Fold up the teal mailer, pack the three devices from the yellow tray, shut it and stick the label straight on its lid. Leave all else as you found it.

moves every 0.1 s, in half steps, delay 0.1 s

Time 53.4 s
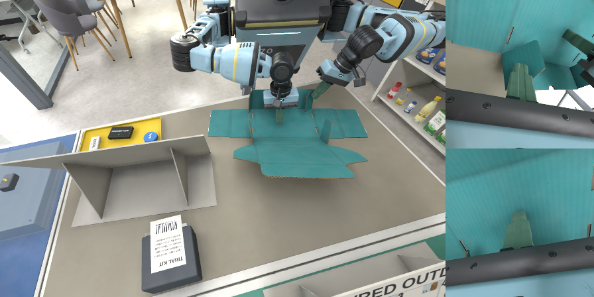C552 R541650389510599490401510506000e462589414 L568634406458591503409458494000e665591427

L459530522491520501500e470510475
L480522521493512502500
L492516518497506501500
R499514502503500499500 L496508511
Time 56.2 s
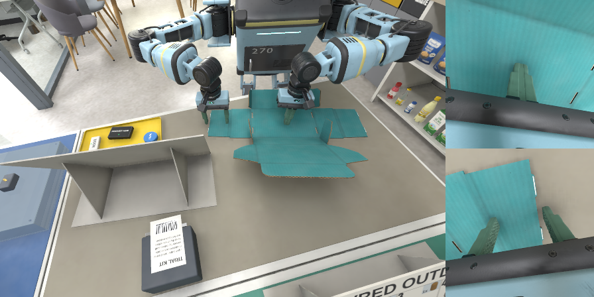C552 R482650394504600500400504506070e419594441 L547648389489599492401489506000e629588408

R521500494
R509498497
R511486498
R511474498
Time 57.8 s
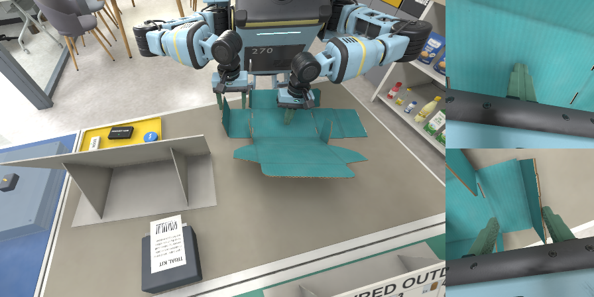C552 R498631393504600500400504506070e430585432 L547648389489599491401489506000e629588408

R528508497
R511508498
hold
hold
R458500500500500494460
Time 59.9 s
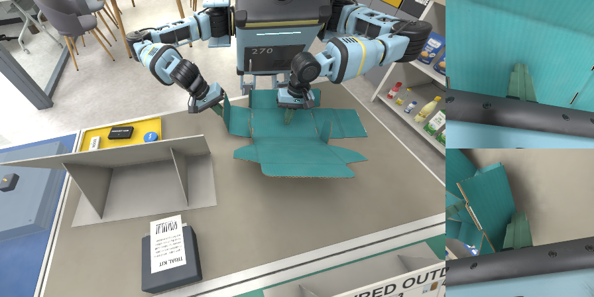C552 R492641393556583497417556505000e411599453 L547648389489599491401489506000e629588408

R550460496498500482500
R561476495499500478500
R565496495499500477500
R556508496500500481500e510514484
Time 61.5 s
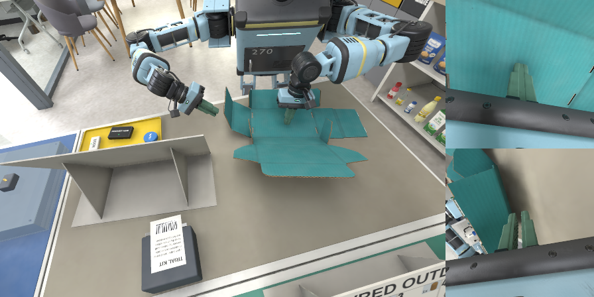C552 R481638394579561495439579503015e406604466 L548647389489599492401489496000e629587408

R489502501500500500534 L535396510508422507540
L545404511509420505540
L552420513509418505540
L562450517504416506540
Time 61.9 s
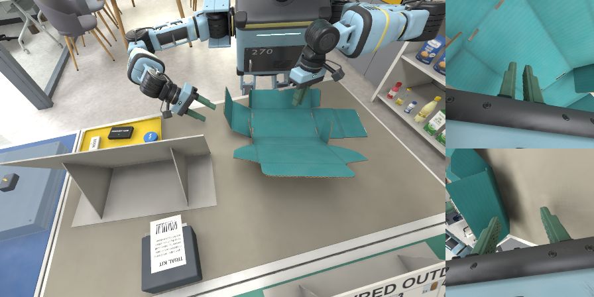C552 R477638394579561495439579503063e405604468 L556623391489599492425486435026e638573415

L570480517501412504540e564476536
L578500518499410504540e564480541
L574508519499418504540e561488539
L546508513499450502531
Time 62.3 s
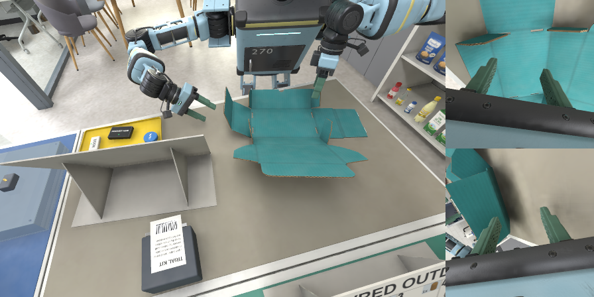C552 R477639394579561495439579503063e405604468 L572619395492599485481484403084e652569423

L516502503500482500500
hold
hold
hold
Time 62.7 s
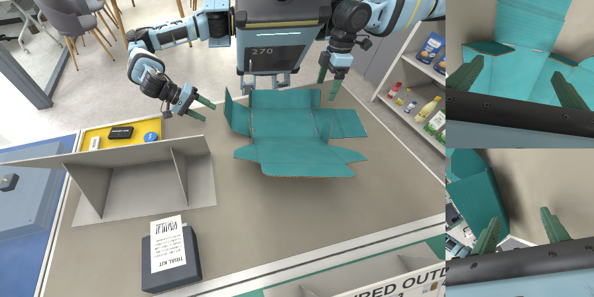C552 R476639394579561495439579503063e405604468 L575619396494599484496484401108e654569424

hold
L499500502
hold
L499500502
hold
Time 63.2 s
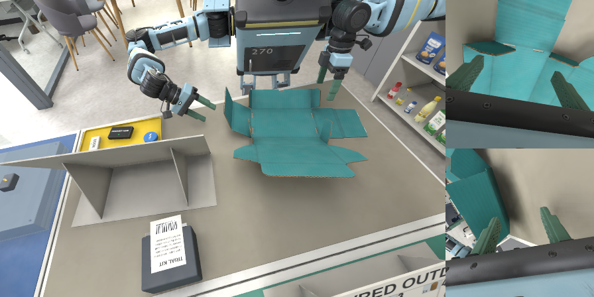C552 R477639394579561495439579503063e405604468 L575619397494599484496484401108e654568424

hold
hold
L504520501500498500500
R506500500 L506536502
R539496498 L504534499
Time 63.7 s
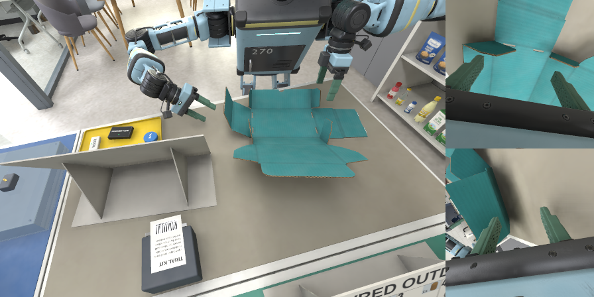C552 R477639394579561495439579503063e405604468 L576622397494599484496484401108e654570424

R573492495 L501522496
R590488495 L498512480500496500500
R586486495 L496508463500494500500
R563488496 L494510456497494501500
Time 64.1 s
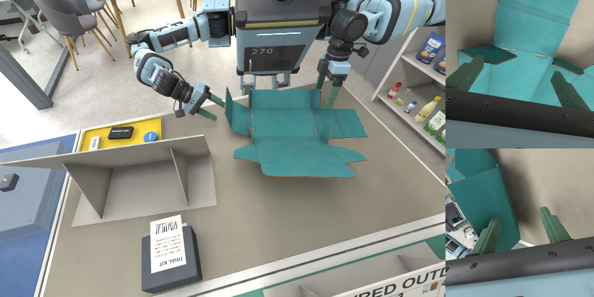C552 R492636393579561495439579503063e408605460 L576625394494599485498485401108e653572423

R535494497 L494512454493494502500e490502492
R513496498 L494514456489494502500
R504500499 L494516460485494501500
L496518463480494502500
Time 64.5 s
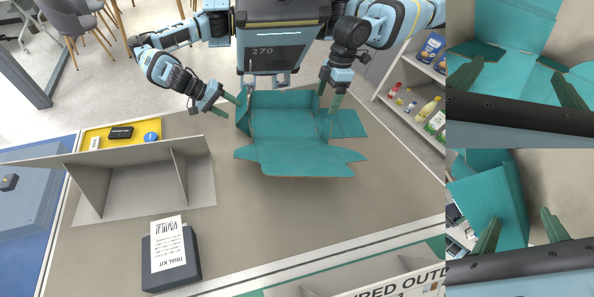C552 R499635393579561495439579503063e410605457 L575626386493598482502482402107e652572421

L496520467480494502500
L497524478500496500500
L497526491520500498486
L497522497511500499500
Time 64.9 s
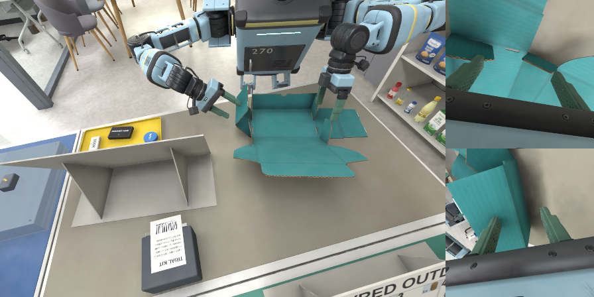C552 R499635393579561495439579503063e410605457 L574628380493597478505479402108e649574419

L499520510494500500475
L501522522492502499500
L501524523498502499480
L499524521503502499500
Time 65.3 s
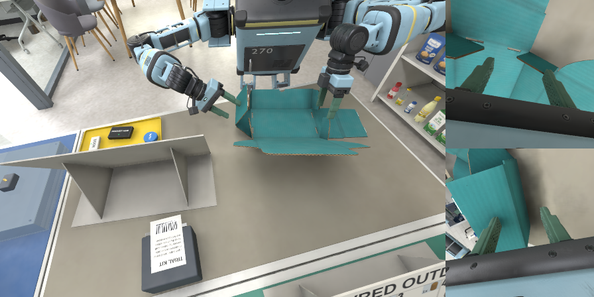C552 R499635393579561495439579503063e410605457 L574628381493596474505474404078e651574420

L498524518504502499481e500502500
L499524516505504497500
L499522515507506498484
L500520513515506499500
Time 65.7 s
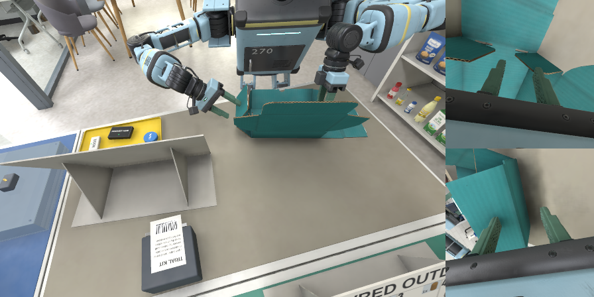C552 R499635393579561495439579503063e410605457 L573630386493596472503473404044e651573421

L500518513522508497479
L497520508533510496500
L496516505541510497500
L497512501528506499500
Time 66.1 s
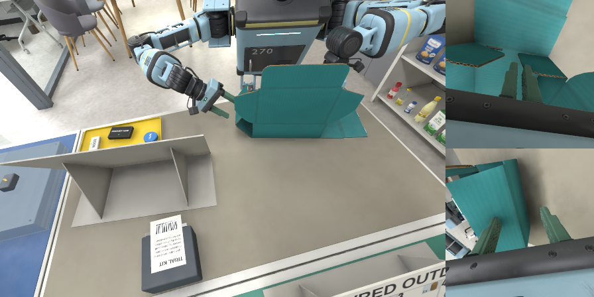C552 R499635393579561495439579503063e410605457 L573633388494599488497487401008e650575419

hold
hold
hold
hold
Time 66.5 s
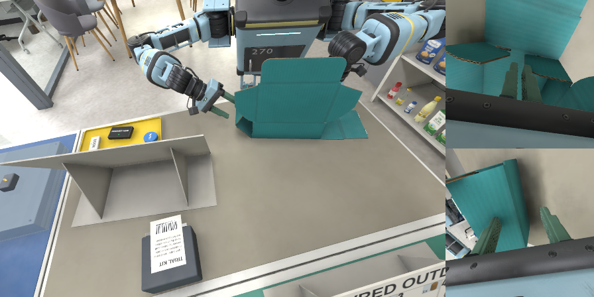C552 R499635393579561495439579503063e410605457 L573634389494600500494500400008e648577417

L499496489
L500488481503504499520
L499482477509510499500
L501480477515514499540
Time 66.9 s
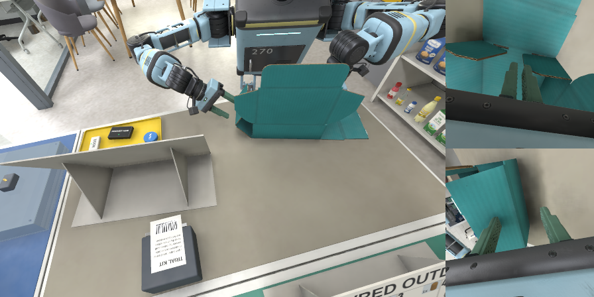C552 R499635393579561495439579503063e410605457 L573631387495600502492501400017e647577417

L504480482519514500530
L506482489519512500540
L507488504513508500528
L506494519504504499526
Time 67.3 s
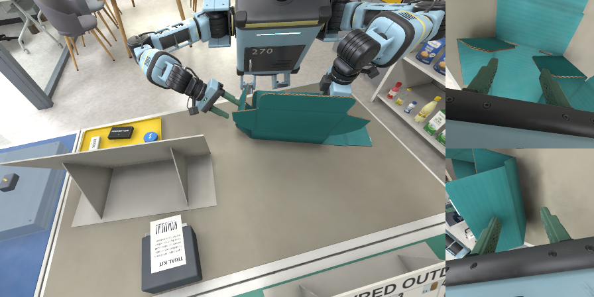C552 R499635393579561495439579503063e410605457 L574626384495599515482514403080e643577415

L506500525500500500500e516492510
L506502525498498499500e516492510
L502498518e512492508
hold
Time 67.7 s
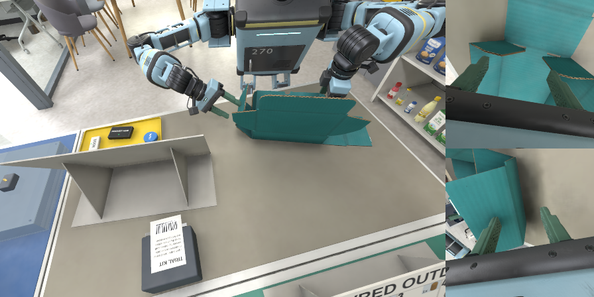C552 R499635393579561495439579503063e410605457 L575626389496599514483513402093e645576417

L500500500
hold
hold
hold
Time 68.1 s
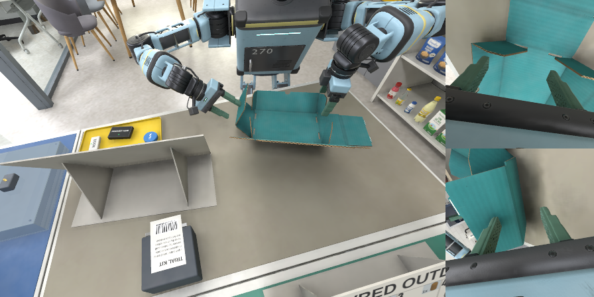C552 R499635393579561495439579503063e410605457 L575626389496599514483513402093e646575417

L507494498485498501515
L512490496469496504500
L516486497463496504500
L516490497465496503500
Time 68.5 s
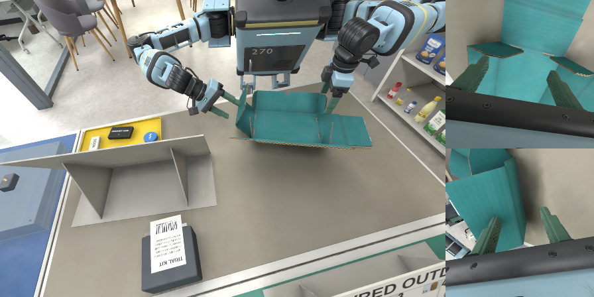C552 R499635393579561495439579503063e410605457 L577624389494600495485494401093e652573421

L509504497480496504500
R503502499502502501500 L502520494493498502500
R509500499502510501500 L494518479497498501500
R515500499500518500500 L491512463497496501500
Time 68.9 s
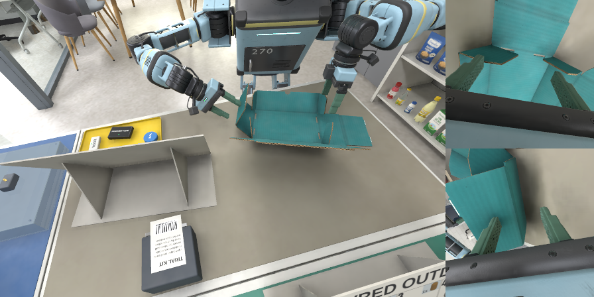C552 R499635393579561494439579505063e410605457 L578625388492599486487485402108e655574423

R511500498500514500500e496490507 L490516454493494502500
L490518454487492502500
L489520456482492504500e491500495
L489524463482494504500e499504497
